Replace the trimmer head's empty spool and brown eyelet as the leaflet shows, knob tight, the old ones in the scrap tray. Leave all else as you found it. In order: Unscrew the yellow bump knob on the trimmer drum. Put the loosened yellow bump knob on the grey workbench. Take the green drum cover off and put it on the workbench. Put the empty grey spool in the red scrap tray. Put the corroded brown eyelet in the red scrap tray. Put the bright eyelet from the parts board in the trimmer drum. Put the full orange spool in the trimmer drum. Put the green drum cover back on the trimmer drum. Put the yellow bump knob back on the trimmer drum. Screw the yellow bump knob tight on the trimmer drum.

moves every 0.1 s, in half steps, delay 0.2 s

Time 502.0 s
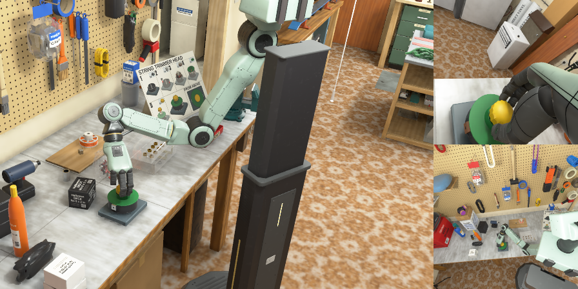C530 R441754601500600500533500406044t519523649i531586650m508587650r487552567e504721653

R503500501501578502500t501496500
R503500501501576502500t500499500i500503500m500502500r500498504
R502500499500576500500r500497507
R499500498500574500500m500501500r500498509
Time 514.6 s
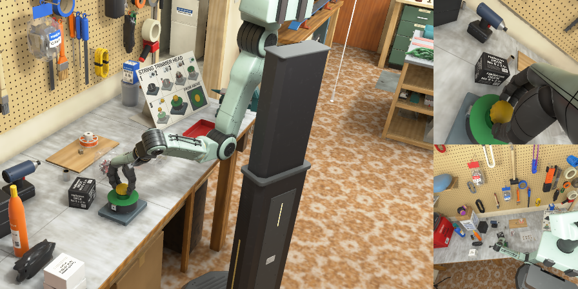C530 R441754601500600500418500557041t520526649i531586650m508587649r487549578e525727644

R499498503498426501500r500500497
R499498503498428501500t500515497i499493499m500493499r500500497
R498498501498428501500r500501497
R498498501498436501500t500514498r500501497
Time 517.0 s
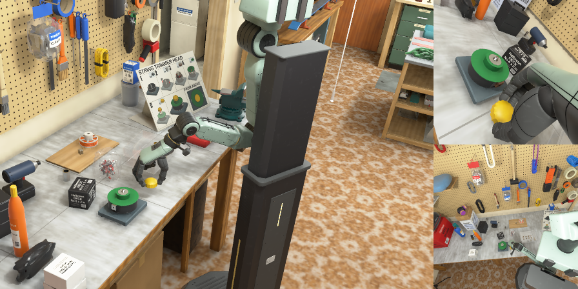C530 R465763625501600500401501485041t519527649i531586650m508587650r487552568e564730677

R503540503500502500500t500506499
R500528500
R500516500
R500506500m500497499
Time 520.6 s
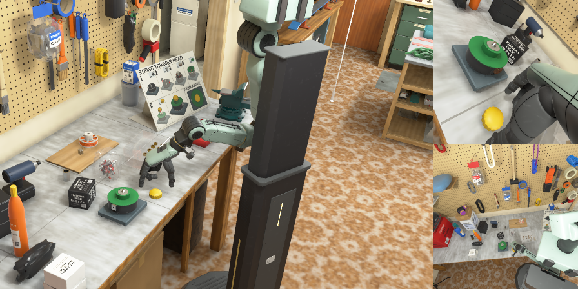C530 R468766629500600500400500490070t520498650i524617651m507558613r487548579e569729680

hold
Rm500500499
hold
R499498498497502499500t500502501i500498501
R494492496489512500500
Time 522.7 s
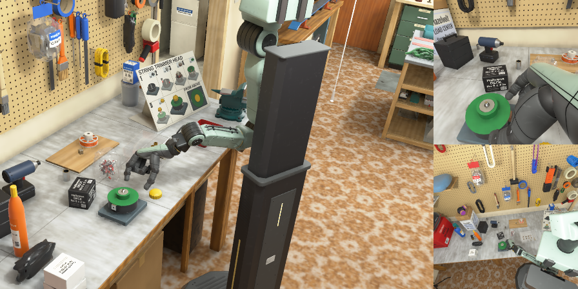C530 R451752609465576446416500555041t519515649i520598650m508553589r487548579e563730680

R485498476480524516500
R488500479480522516500
R490502480482520515500
R496502489490512508500t500499500
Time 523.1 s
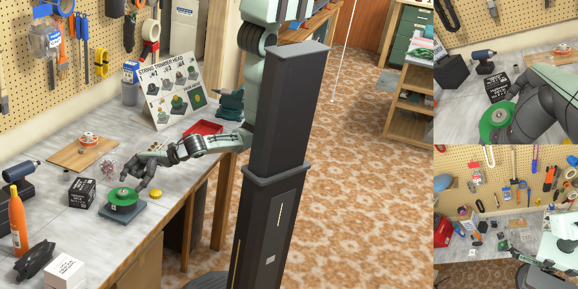C530 R447751604449564443426500567042t520515649i520598650m508552590r487548580e560730680

R499500496
R498500501500500500500
R501500502
R499502503
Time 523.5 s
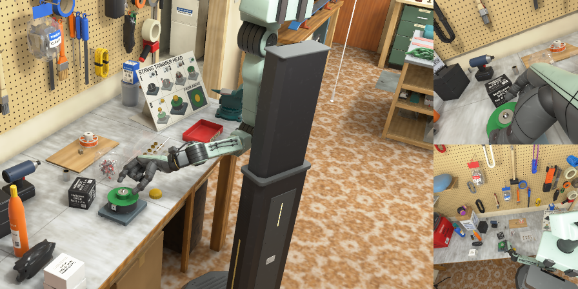C530 R446751602441558444431500572042t520514649i520598650m508553590r487548580e558731679

R490514502
R482526502t500501500i500499500
R484530504
R491528503t500502500i500498500
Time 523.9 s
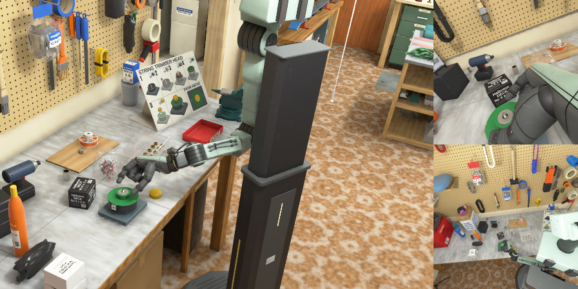C530 R444754602441558444431500572042t520514649i520598650m508553590r487548580e558731678

R496524501t500504500i500496500m500500499r500500499
R500520500t500501500i500499500m499500500
R500512500m499500500
Rm500500501
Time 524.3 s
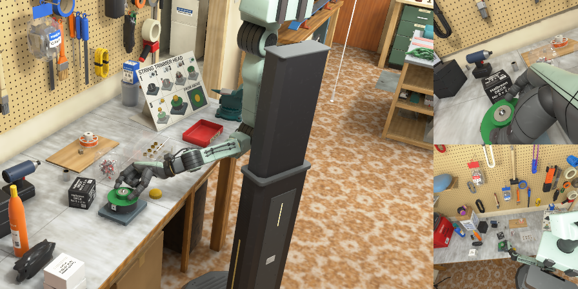C530 R443759603441558444431500572038t520517649i520595650m508553589r487548580e558731678

Rm501500500r500500501
Rt499501500i500498500
Rt500505500i500494500
Rt500509500i500491500
Rt499511500i500490500
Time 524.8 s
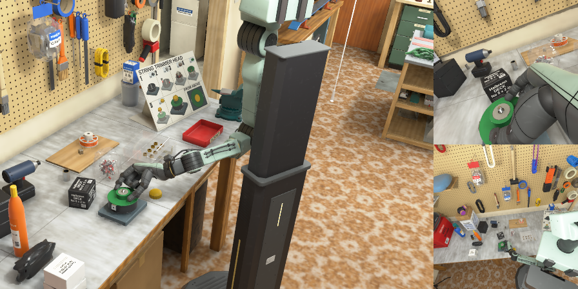C530 R443760603441558444431500572038t520516649i520595650m508553590r487548580e558731678

Rt499504500i500495500
Rt499500500i500498500
Rt500507498i501491498m500500498r500500498
Rt501515497i502484497m500499496r500500496
R500498500t501519496i503481496
R500486500m500500496r500500496
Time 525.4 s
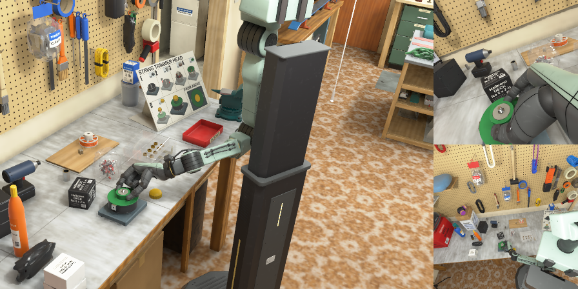C530 R443760603441558444431500572028t520523649i520587650m508552589r487548580e558731678

R500476500t501520496i502481496m500500496r500500497
R500472500m500500496r500500497
R500470500m500500496r500500497
R500468500
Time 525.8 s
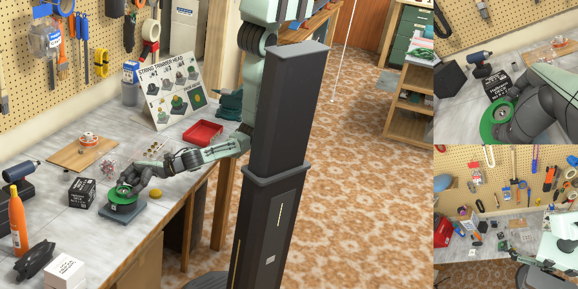C530 R443757603441558444431500572026t520524649i520586650m508552584r487549574e558731678

R500470500m500500496r500501497
R500482500
R500494500m500501497r500501497
hold
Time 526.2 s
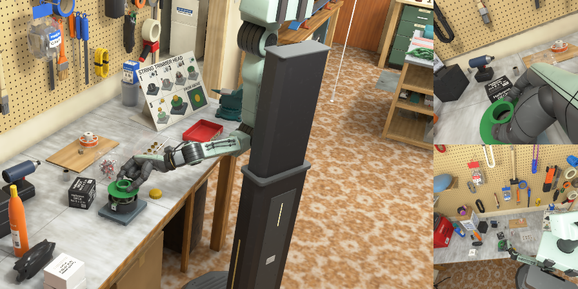C530 R443751603441558444431500572026t520524649i519586650m508552579r487549571e557731677

Rm500502499r500501498
R498496494
R494482477500496500500r499502499
R490470455500490500500
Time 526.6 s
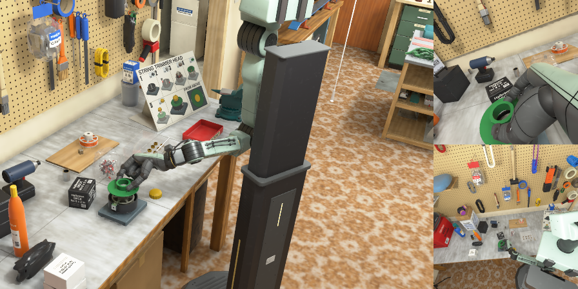C530 R443750603441558444431500572027t520524649i519586650m508554576r487550568e557731677

R482474428500486500500
R477484408498484501500
R474504401498482501500
R475524403500482500500
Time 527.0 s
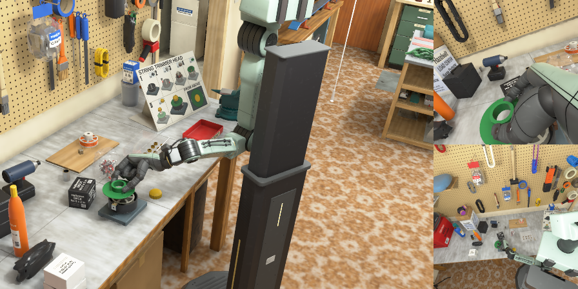C530 R439745587446558438425500566027t520524649i519586650m508554576r486552567e549732668

R475540409500484500500
R474552414500486500500
R473564422498488501500
R474572429498488501500
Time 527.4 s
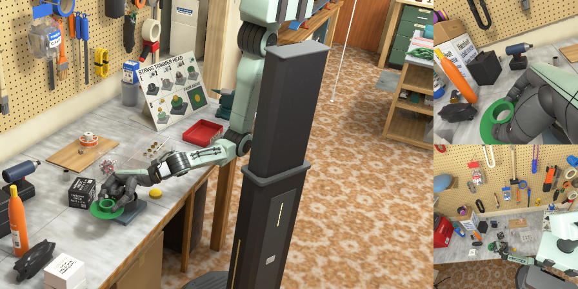C530 R433751569453557433418500557027t520524649i519586650m508554576r486552567e542732659

R476576441500488500500
R477574455500488500500
R485564476
R495550491499496498500
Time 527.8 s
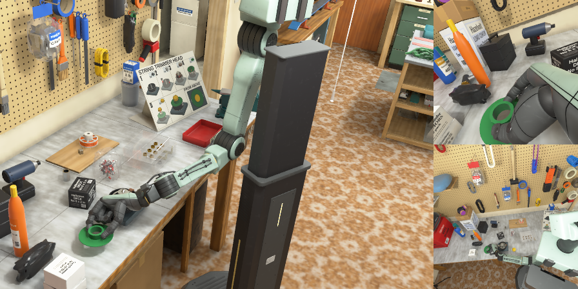C530 R428767553459557429413500549027t520524649i519586650m508554576r486552567e533729649

R502534499
R501522502
R501510502
hold
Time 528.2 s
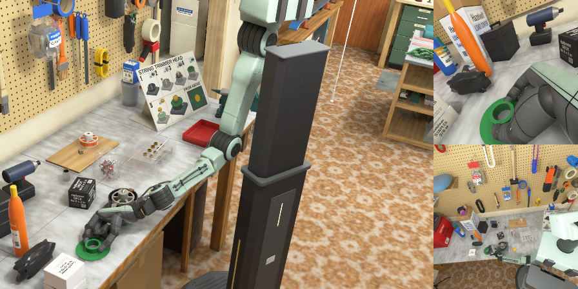C530 R426777551462557427412500547027t520524649i519586650m508554576r486552567e530728645

hold
Rt501514497i502487497
Rt500504499i500496499
Rt500499500i500501500
hold
Rt500499500i500501500
Ri500501500
Rt500497500i500503500
Rt500493500i500509500m500499504r500499502
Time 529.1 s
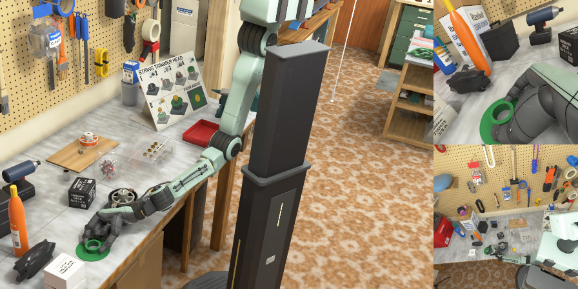C530 R426777551462557427412500547030t520522649i520588650m508554576r486552567e530728645

Rt500491500i500511500m500498508r501497509
Rt499493500i499510500m500498509r501498508
Rt499499500m500500507r501497509
Rt500502500i500499500m499500505r500498509
R498506501500500500500t500503500i500496500m499500504r500500509
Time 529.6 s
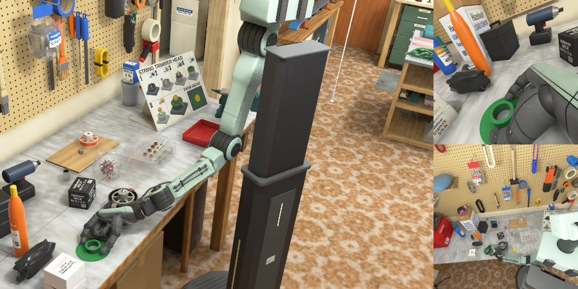C530 R426776551462557427412500547043t520514649i520599650m508552583r487549574e530728645

Rr500502507
Ri500498500r500502506
R499506503r500502503
R499506503r500502501
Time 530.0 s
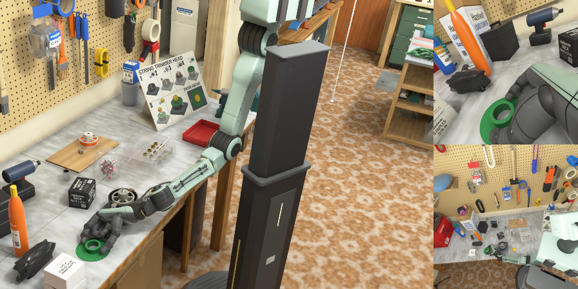C530 R426776551461557428412500547040t520516649i519597650m507552589r487547583e529728644

R499502503r500502500
R499486503r500502500
R501466504r500501501
R508450510500504500500r500499497
R516442520502510499500t500501500i500498500r500499495
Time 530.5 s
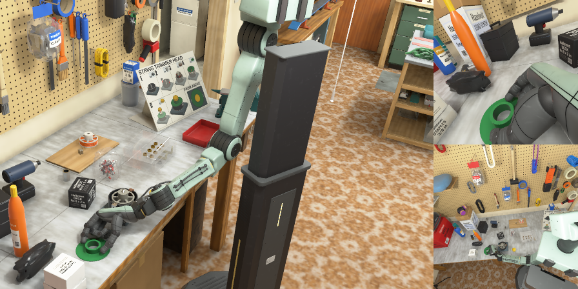C530 R426775551461558428412500547039t519516649i519596650m507552589r487550585e530728645

R523432534502514499500t500504500i500496500
R529432549503516497500t500501500i500498500
R531436561503516497500t500503500i500497500
R532444569504516499500t500507499i501493499m501500497r500500497
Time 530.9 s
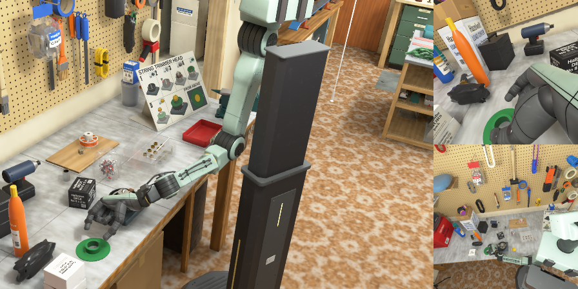C530 R429763556457559431415500553037t519517649i519595650m507552589r487549580e534729649

R533456577504518499500t500501500i500499500m500501500r500499500
R532466582505518496500
R534476586505518496500
R533486588504518499500m500500501
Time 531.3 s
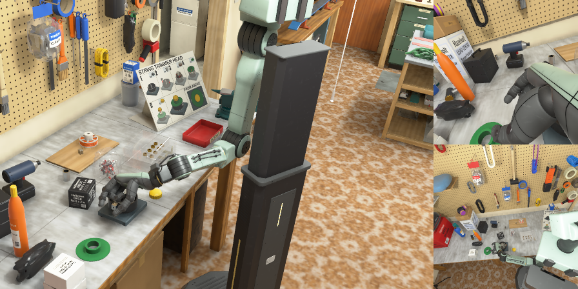C530 R436750571450561439422500563029t519522648i520590649m508552588r487549578e541731657

R528498588504520499500
R526508582503520497500
R519514563503516497500
R512516543503512497500
